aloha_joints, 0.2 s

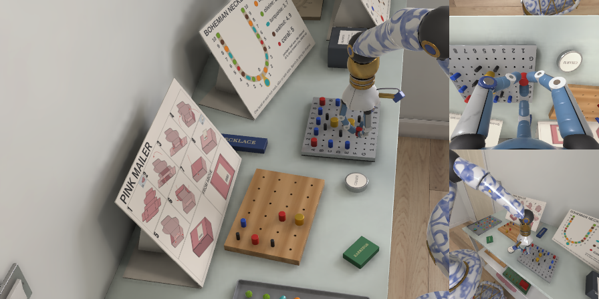R joints 9 28 -51 116 29 49 -118, 314 -311 908, 1 -1 -100, 74 67 0, 11, tips 0 -14 146, 12 7 146, -12 7 146. Torso joints 498. Camera 642 924 2017, 1 -74 -67, -99 7 -10
[0.159, 0.483, -0.886, 2.024, 0.499, 0.852, -2.062, 0.08, 0.000, -0.014, 0.146, 0.012, 0.007, 0.146, -0.012, 0.007, 0.146, 0.498]

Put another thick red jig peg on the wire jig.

[0.242, 0.512, -0.856, 2.037, 0.527, 0.813, -2.140, 0.00, 0.000, -0.004, 0.141, -0.002, -0.001, 0.138, 0.001, -0.001, 0.138, 0.498]
